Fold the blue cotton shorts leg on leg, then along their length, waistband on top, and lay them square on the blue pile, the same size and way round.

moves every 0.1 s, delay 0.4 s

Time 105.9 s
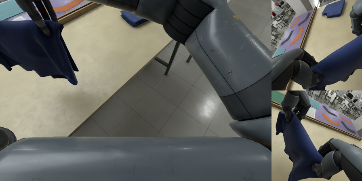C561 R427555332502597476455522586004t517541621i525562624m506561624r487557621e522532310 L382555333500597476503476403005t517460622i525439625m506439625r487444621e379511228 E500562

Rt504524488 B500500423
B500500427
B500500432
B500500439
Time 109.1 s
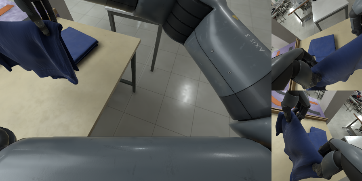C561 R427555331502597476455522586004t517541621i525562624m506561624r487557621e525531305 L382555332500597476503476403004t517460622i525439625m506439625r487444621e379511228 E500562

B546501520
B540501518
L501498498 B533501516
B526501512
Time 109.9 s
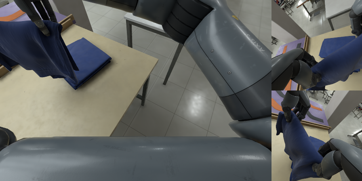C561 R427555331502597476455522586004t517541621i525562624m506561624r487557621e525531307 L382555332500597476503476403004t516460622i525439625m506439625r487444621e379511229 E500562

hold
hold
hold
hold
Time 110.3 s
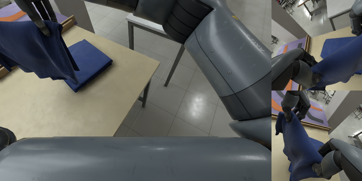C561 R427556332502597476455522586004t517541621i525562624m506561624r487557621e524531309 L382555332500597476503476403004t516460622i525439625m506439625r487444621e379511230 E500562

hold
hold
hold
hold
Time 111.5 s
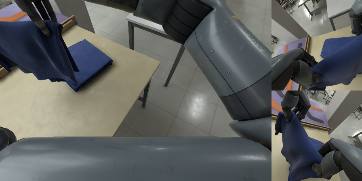C561 R427555332502597476455522586004t517541621i525562624m506561624r487557621e524532310 L382555332500597476503476403004t516460622i525439625m506439625r487444621e379511231 E500562

hold
hold
hold
hold
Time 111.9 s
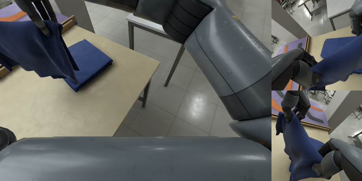C561 R427555332502597476455522586004t517541621i525562624m506561624r487557621e524532309 L382555332500597476503476403004t516460622i525439625m506439625r487444621e379511231 E500562

hold
hold
hold
hold
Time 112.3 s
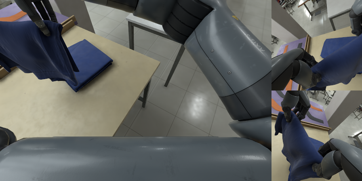C561 R427555332502597476455522586004t517541621i525562624m506561624r487557621e524532310 L382555332500597476503476403004t516460622i525439625m506439625r487444621e379511231 E500562

hold
hold
hold
hold
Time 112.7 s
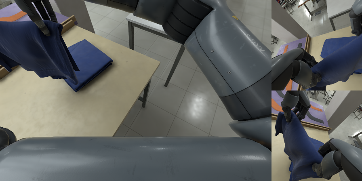C561 R427555332502597476455522586004t517541621i525562624m506561624r487557621e524532310 L382555332500597476503476403004t516460622i525439625m506439625r487444621e379511231 E500562

hold
hold
hold
hold
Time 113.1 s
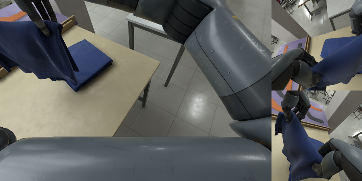C561 R427555332502597476455522586004t517541621i525562624m506561624r487557621e524532310 L382555332500597476503476403004t516460622i525439625m506439625r487444621e379511231 E500562

hold
hold
hold
hold
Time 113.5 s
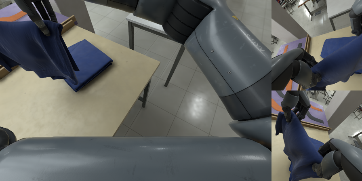C561 R427555332502597476455522586004t517541621i525562624m506561624r487557621e524532310 L382555332500597476503476403004t516460622i525439625m506439625r487444621e379511231 E500562

R499500499500501501500 L500500502500502500500
R498501499500503501500 L498501505499503500500
R497501499499504502500 L497501507499505501500
R496501499499505502500 L497501508499506501500
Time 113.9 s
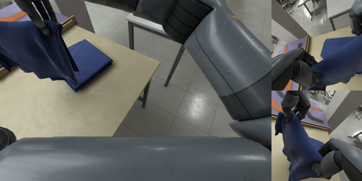C561 R427555332502597476455522586004t517541621i525562624m506561624r487557621e524532310 L382555332500597476503476403004t516460622i525439625m506439625r487444621e379511231 E500562

R496501499500505503500 L497501510498507501500
R496501498500506503500 L497502511498508501500
R495502499499507503500 L496502512498508501500
R493502498499507503500 L496502512498509501500
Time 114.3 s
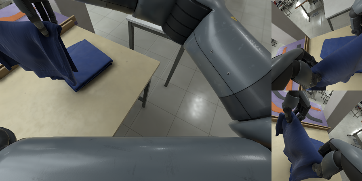C561 R426556331498597476458521588004t517541621i525562624m506561624r487557621e524532309 L381555335498597475497475403004t516460622i525439625m506439625r487444621e378513234 E500562

R493502498499508504500 L496502513498509501500
R493501498499508504500 L497502513498510501500
R492502498499508504500 L497502514498510501500
R492502498500508504500 L497502514498510501500
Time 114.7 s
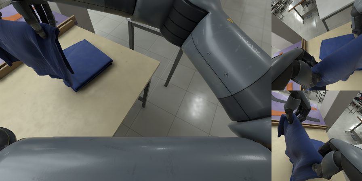C561 R423557331492597475466521592004t517541621i525562624m506561624r487557621e523533309 L379556340494596473486472405004t517460622i525439625m506439625r487444621e375517241 E500562

R492502499500508504500 L498503514498510501500
R491502499499508504500 L498503513498510501500
R491502498499508503500e493497496 L498502512498510501500
R492502499500508503500e496493497 L498501512498510502500
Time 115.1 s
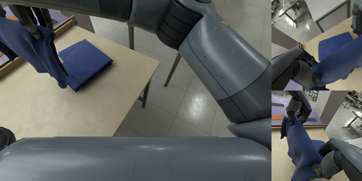C561 R419558330484596475476520595004t517541621i525562624m506561624r487557621e521534308 L377557346488595471472469409004t517460622i525440625m506439625r487444621e374523250 E500562

R492501499500507504500e497494498 L499501511498509502500
R493501499499506504500e495494498 L500501510498508501500
R494502499499506503500e497494498 L500502508498507501500
R494501499500506502500e497494497 L500502507498506501500
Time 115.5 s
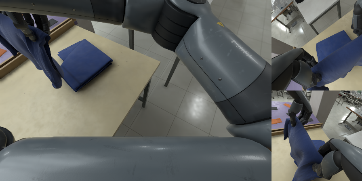C561 R415559330476594477487520597004t516541621i525562624m506561624r487557621e518534307 L376558352482594470459465415004t517460622i525440625m506439625r487444621e374529260 E500562

R495501499500505502500e496493497 L500501506499505501500
R496500499500503502500e498494498 L499501505499504500500
L500499503500503500500
R500499500
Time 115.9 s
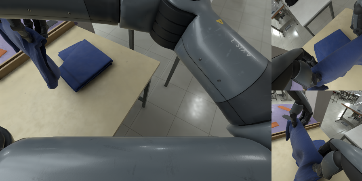C561 R411561330469593479496521598004t516541621i525562624m506561624r487557621e517532306 L375560356477593470450462422004t517460622i525440625m506439625r487444621e376532268 E500562

hold
L500499499
hold
hold
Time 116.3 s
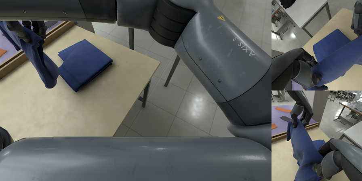C561 R410561330467592480499521598004t516541621i525562624m506561624r487557621e516529305 L375560358475592470446461425004t517460622i525440625m506439625r487444621e378533272 E500562

R501499499
hold
hold
R501499500
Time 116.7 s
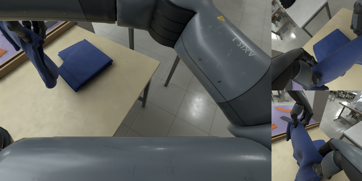C561 R410561330467592480499521598004t516541621i525562624m506561624r487557621e516529305 L375560358475592470446461425004t517460622i525440625m506439625r487444621e377533272 E500562

hold
hold
hold
hold
hold
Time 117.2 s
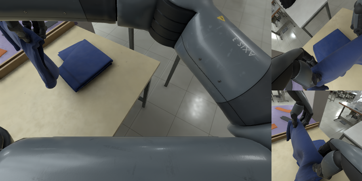C561 R410561330467592480499521598004t516541621i525562624m506561624r487557621e516529305 L375560358475592470446461425004t517460622i525440625m506439625r487444621e377533272 E500562

hold
hold
hold
hold
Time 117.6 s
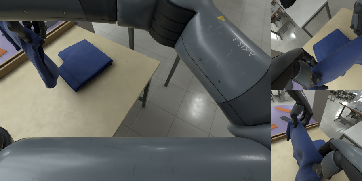C561 R410561330467592480499521598004t516541621i525562624m506561624r487557621e516529305 L375560358475592470446461425004t517460622i525440625m506439625r487444621e377533272 E500562

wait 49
R502501501499501500500 L502502501
R503504503e502496501 L503505503499499500500
R504506505e504494502 L504508505
R505507505500501499500e504495501 L504508505500500499500
R506509505e504500502 L505509505
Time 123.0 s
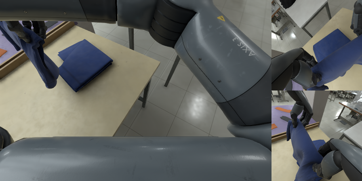C561 R410561330467592480499521598004t516541621i525562624m506561624r487557621e516529305 L375560358475592470446461425004t517460622i525440625m506439625r487444621e377533272 E500562

R505510505e504503503 L505510505501500500500
R505511506 L505512505501500500500
R506512506501500499500 L506513506
R507513507 L507513506501500500500
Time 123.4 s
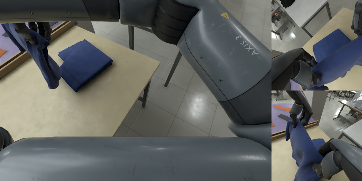C561 R411564332468592479501522597004t516541621i525562624m506561624r487557621e517528305 L376564360477592469446461425004t517460622i525440625m506439625r487444621e378534273 E500562

R507514507500501499500 L507514506501500499500
R507515506500501499500 L507515506
R506515506501500499500 L506516507501500499500
R506516507501500499500 L506516507502500499500
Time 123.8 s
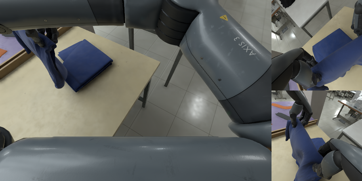C561 R414570334469593480501522598004t516541621i525562624m506561624r487557621e519530307 L379569363477593470446462424004t517460622i525440625m506439625r487444621e378536274 E500562

R507517507501501499500 L507517507
R507517506501501499500 L507518506501501499500
R506519506501500498500 L506518506502501499500
R506519506501500498500e502504501 L506519506502500499500
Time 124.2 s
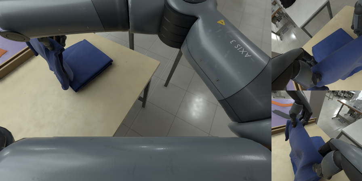C561 R416577338470593480502521598004t516541621i525562624m506561624r487557621e521533308 L381576366478593471446464424004t517460622i525440625m506439625r487444621e379539276 E500562

R506519506501501498500 L506519506502500498500
R507518507501501499500 L506518507e501505503
R507518508502500499500 L507518508502500499500
R509518509502500498500 L509518509502500499500
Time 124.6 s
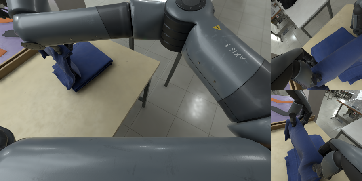C561 R419585341473594482503520598004t516541621i525562624m506561624r487557621e522537309 L384585369479594474445467423004t517460622i525440625m506439625r487444621e379542276 E500562

R509517509501501498500 L509518508502500499500
R509517510501501498500 L508517509502500498500
R509517510 L508516510502500498500
R509515510502500498500 L509515510502500499500
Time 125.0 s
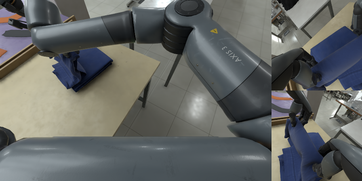C561 R422593344475595484504518598004t516541621i525562624m506561624r486557621e524539310 L387593373482595476444470423004t517460622i525440625m506439625r487444621e380545278 E500562

R509514510502500498500 L510515510502500499500
R509513509502501498500 L509514509502500499500
R509513510 L509513509502500498500
R509513510501500498500 L509512509502500498500
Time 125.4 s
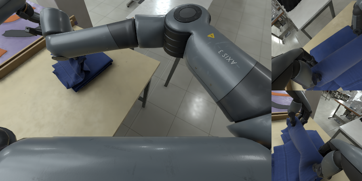C561 R426601349478596485505516599004t516542621i525562624m506561624r486558621e525543311 L391601377484596479444473422004t517460622i525440625m506439625r487444621e381549281 E500562

R509511509502500498500 L508511510502500498500
R508510509502501498500 L509510510502500498500
R508509509502501498500 L508509509503500499500
R508508508502500498500e500501501 L508508508503500499500
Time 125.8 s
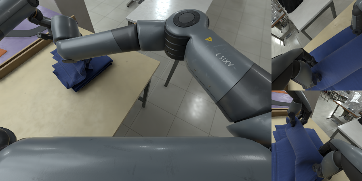C561 R430607353480597488506514599004t516542621i525562624m506561624r486558621e526545311 L395607381486597481443477421004t517460622i525439625m506439625r487444621e384553284 E500562

R508508508501500498500m500490496e499499501 L507508507502500498500
R506507507501501498500 L507506507
R506506506501501498500 L506505507501500499500
R505504505 L505505506502500499500
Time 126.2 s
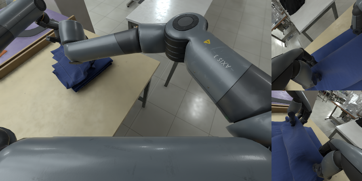C561 R434612358483598490507511599004t516542621i525562624m506561624r486558621e527547311 L399611386488598484443481420004t517460622i525439625m506439625r487444621e386556286 E500562

R504503504501500499500 L504504504
R502502502 L502502502
L501500501
hold
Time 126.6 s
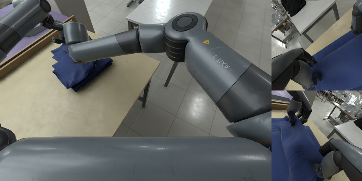C561 R437614361486599492508509599004t516542621i525562624m506562625r486558621e527547311 L401614389491599486442483420004t517460622i525439625m506439625r487444621e389558289 E500562

hold
hold
hold
hold
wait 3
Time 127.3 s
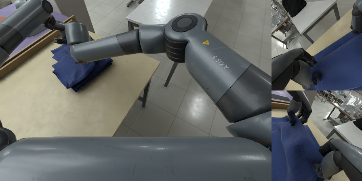C561 R437615362487599493508509599004t516542621i525562624m506561625r486558621e527548311 L402615390491599487442484420004t517460622i525439625m506439625r487444621e390559289 E500562

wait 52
R502501501 L501500501
R503501503500501499500 L502500502500501499500
R504501504499502498500 L504500504
R505501505 L505500505
R506501506499502498500 L506501506
R507501507499502498500 L507501506501500500500
R506501507499502498500 L507502507
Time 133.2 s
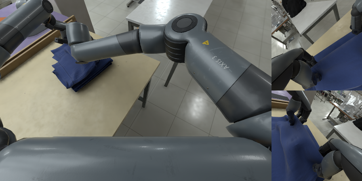C561 R438615363488599492509509599004t516542621i525562624m506561625r486558621e527548311 L403615391492599487442485420004t517460622i525439625m506439625r487444621e390559290 E500562

R507502507499503498500 L507503507
R506503506499503498500 L507503506
R507503506499502498500 L506503506
R506503506499502498500 L507503506501500499500
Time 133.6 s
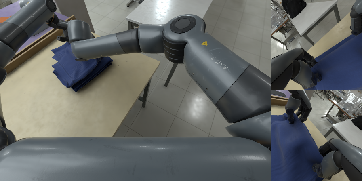C561 R441616365490599491512510599004t516542621i525562624m506561625r486558621e526548311 L405615393492599488442485420004t517460622i525439625m506439625r487444621e393559292 E500562

R506502506 L506503505
R505502505500501499500 L505503504
R504502504500502499500 L503502503
R502501502500501499500
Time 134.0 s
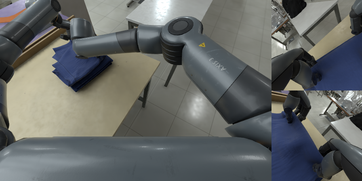C561 R444617368493599489516512598004t516542621i525562624m506561625r486558621e525549310 L409617396492599488442486420004t517460622i525439625m506439625r487444621e396560295 E500562

L501500501
hold
hold
hold
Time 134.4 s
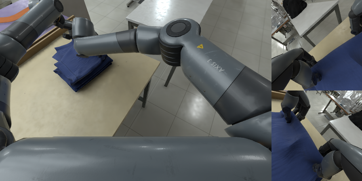C561 R445618370494599489519512597004t516542621i525562624m506562625r486558621e524550310 L410618398493599488442486420004t517460622i525439625m506439625r487444621e398561297 E500562

hold
hold
L501499500
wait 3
R501500501t504521490i499483494m500491496 L501499501t503476489i499517493m500509496
R501500502t503509497i499490497m500495498r500501500 L502499502t502488496i499510497m500505498r500498500
R501500503t501492502i500501500m500503500r499507500 L503500503t500507501i500498500m500496500r499492500
R501499503t501490502m500501500r500505500 L503500503t500508502i500499500m500499500r499494500
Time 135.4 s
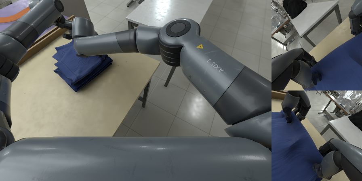C561 R445618370494599489518512598004t516542621i525562624m506562625r486558621e524550310 L410618398493599489442486420004t517460622i525439625m506439625r487444621e398561297 E500562

R501499503t500483502i501507500m500507500r499510499 L502499502t500514501i501492500m500493500r499491499
R501499503t500490501i500503500m500502500r500502500 L502499501t500508501i500497500m500499500r500498500
R501499503t500490500i501508500m500506500r500505500 L502499502t500510500i501492500m500494500r499494500
R501499502t500499500i500502500m500501500r500501500 L502499502t500501500i500499500m500499500r500498500
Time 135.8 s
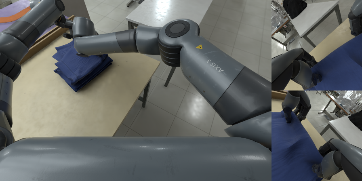C561 R446618371494599489518512598008t517538622i525562624m506563625r486562621e524550310 L411618399493599489441486420009t517464623i525439625m506438625r486440621e399561298 E500562

R501500502t500495500i501506500m500507500r499507500 L502500502t500505500i501494500m500494500r499493500
R501500503t500499500i500501500m500503500r500503500 L502499502t500500499i500499500m500498500r500498500
R501499503t500493500i501506500m500508500r499508500 L502499502t500506500i501494500m500493500r499493500
R501499503t500498500i500501500m500501500r500502500 L502499502t500501500i500499500m500499500r500499500
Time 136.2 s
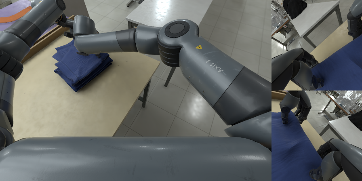C561 R446618373494599489518512598028t517524624i526569625m506568625r486567621e524550310 L412617400493599489441486420027t517476624i525432625m506433625r486433621e401561299 E500562

R501499503t500494500i501506500m500506500r499506500 L502499502t500506500i501494500m500494500r499494500
R501499503t500498500i500502500m500501500r500501500 L502499502t500501500i500499500m500499500r500498500
R501499503t500493500i501507500m500507500r499506500 L503500502t500507500i501494500m500493500r499493500
R501499503t500498500i500501500m500501500r500501500 L503500502t500502500i500499500m500499500r500499500
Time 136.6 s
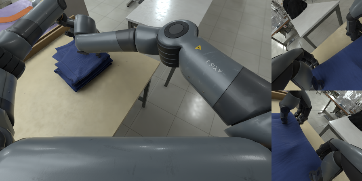C561 R446618374494599489518512598037t517520624i526573625m506574625r485574621e523550309 L413617401493599489441486420035t517479624i526428625m506428625r485428621e402560300 E500562

R501500503t500494500i501506500m500506500r499506500 L502499502t500507500i501494500m500494500r499494500
R501500503t500499500i500501500m500501500r500502500 L502499502t500501500i500499500m500499500r500499500
R501499503t500493500i501507500m500507500r499507500 L502499502t500506500i501494500m500493500r499494500
R501498502t500489500i501510500m500511500r499511500 L502498502t500510500i501490500m500490500r499490500
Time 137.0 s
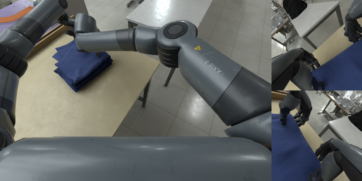C561 R447618375494599489518512598047t517515624i526579625m506578625r485578621e523551309 L414617402493599489441486420044t517483624i526423625m506423625r485423621e404560301 E500562

R501496500t500485500i501514500m500515500r499514500 L501496501t500515500i501485500m500485500r499485500
R502492499t500489500 L499492499t500513500i501488500m500488500r499488500e496493498
R503488498 L498488497
R504485498 L497485496
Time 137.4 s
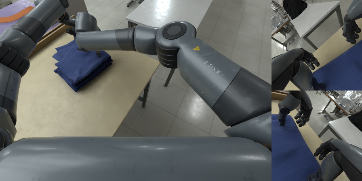C561 R447617377494599489518512598056t517511624i527583625m506583625r484584621e522551309 L415617403493599489441486420053t517488624i527419625m506418625r484418621e405560302 E500562

R503483497 L497484496
R504482497499500500500e507485504 L497482497
R504482496e509485503 L497481497
R504482497 L497481496
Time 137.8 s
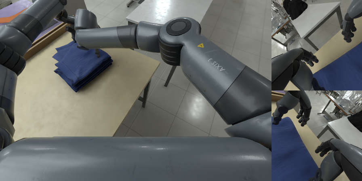C561 R448614376494599489518512598082t516497624i528595625m506596625r483596621e524549310 L414613403492599489441486420081t516502624i528405625m506405625r483405621e404558302 E500562

R503483497 L497483496
R503485497 L498485497
R503487498 L498487498
R502490498 L499490498
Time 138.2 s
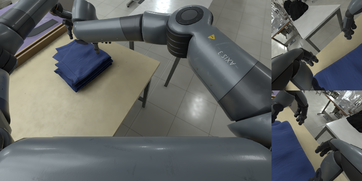C561 R450606375494599488518513598082t516497624i528595625m506596625r483596621e528544311 L413606401493599489442486420082t516503624i528405625m506404625r483404621e400556300 E500562

R501495499 L499495499
hold
L500500500
hold
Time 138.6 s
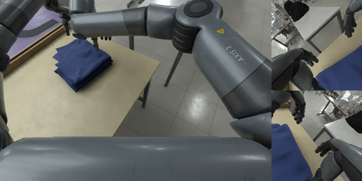C561 R451600374494599488518513598082t516497624i528595625m506596625r483596621e531541313 L412600400493599489441487420082t516503624i528405625m506404625r483404621e398553299 E500562

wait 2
R503498498501498500500 L496498495
R505496496501496500500 L492497491
R507494495501494500500 L488495488500499500500
R508494494501493500500 L486494485501499500500
